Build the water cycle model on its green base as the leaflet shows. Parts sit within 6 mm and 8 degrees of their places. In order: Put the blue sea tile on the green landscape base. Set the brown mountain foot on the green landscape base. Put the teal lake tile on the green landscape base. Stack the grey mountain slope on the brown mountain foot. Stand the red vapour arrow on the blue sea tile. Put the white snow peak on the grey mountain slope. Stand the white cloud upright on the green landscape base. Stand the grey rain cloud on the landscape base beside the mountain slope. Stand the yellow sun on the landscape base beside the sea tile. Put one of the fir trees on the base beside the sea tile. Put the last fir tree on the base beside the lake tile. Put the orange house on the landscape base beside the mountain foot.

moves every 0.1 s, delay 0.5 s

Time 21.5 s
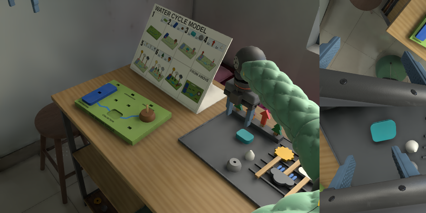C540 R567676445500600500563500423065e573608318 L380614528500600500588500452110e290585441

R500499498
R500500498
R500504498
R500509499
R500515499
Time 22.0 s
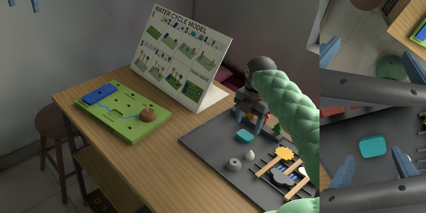C540 R573681443500600500562500422065e574610316 L379614529500600500588500452110e290584440

R500519498
R500518498
R500512498
R500505498
R500501498
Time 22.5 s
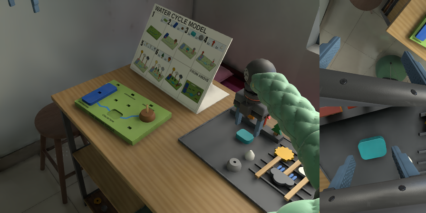C540 R573684443500600500562500422065e574611316 L380614528500600500588500452110e290584441

hold
R500499499500500500479
hold
hold
hold
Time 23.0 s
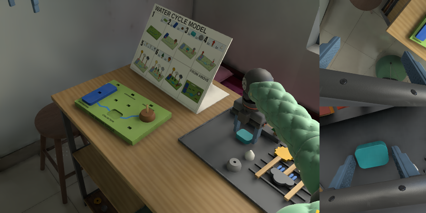C540 R573691443500600500562500422065e573614316 L379614528500600500588500452110e290584440

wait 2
R499494499
R497488500
R487481502501499500500
R471478505
R459477508501499500500
R451478510501498500500
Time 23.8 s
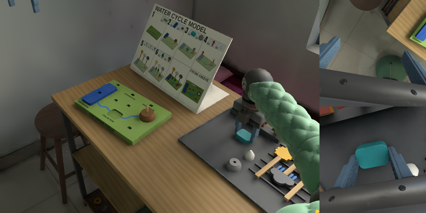C540 R573692443500600500562500422053e573615317 L379614528500600500588500452110e290584441

R450482510502498500500
R448484511502498500500e487495523
R450485510501498500500 Le510502505
R447485511501498500500
R449488510502498500500
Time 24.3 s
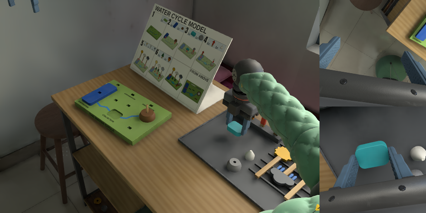C540 R562683445500600501563501423053e573611318 L379614528500600500588500452110e290584440

R449486511502498500500e482495529
R449487510501498500500
R447487511502498500500
R447488511502498501500
R447490510502498501500
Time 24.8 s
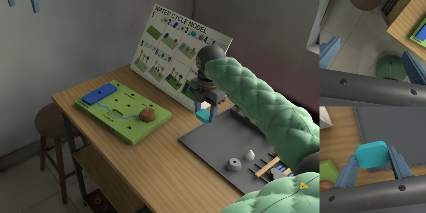C540 R536676452501600503566502425053e568608327 L379615528500600500588500452110e290584441

R448492510501498500500
R448493510502498500500
R447496511502498500500
R448500511502498500500
R448506510
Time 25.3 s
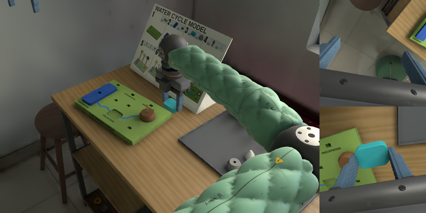C540 R508669459501600506569504428053e560604340 L379614528500600500588500452110e290584441

R449512510502498500500
R456522509e469514527
R466532506501499500500
R479534503501499500500
R490527500
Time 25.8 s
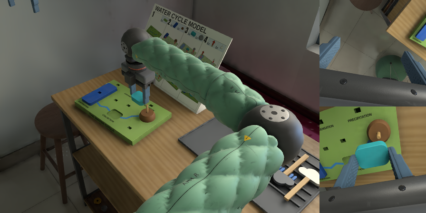C540 R481668466501600509571505430053e549604353 L379614528500600500588500452110e290584441

R498515500
hold
hold
hold
hold
